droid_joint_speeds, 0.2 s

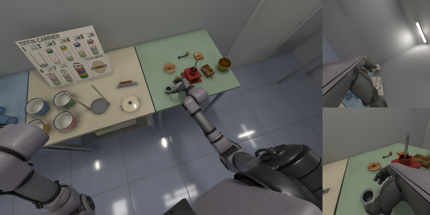R joints -6 12 106 3 -48 73, 517 -322 71, 49 49 -72, 64 -76 -8, 62, tips 15 8 125, 24 85 126, 5 85 125, -11 40 66, -27 38 60. L joints 25 16 128 138 79 -55, 586 379 483, 97 21 9, 20 -98 9, 96, tips 15 12 123, 26 -105 124, 5 -106 125, -16 -106 122, -40 -102 103. Torso joints 547. Base. Camera 207 -30 784, 31 -19 -93, -54 -84 0

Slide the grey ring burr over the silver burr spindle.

[0.13, -0.24, -0.43, -0.14, 0.30, -0.13, 0.35, 0.000, 0.000, 0.000, 0.000, 0.000, 0.000, 0.000, 0.000, 0.000, 0.000, 0.000, 0.000, 0.000, 0.000, 0.000, 0.00, 0.00, 0.00, 0.00, 0.00, 0.00, 0.00, 0.000, 0.000, 0.000, 0.000, 0.000, 0.000, 0.000, 0.000, 0.000, 0.000, 0.000, 0.000, 0.000, 0.000, 0.000, 0.000, 0.000, 0.000, 0.00]
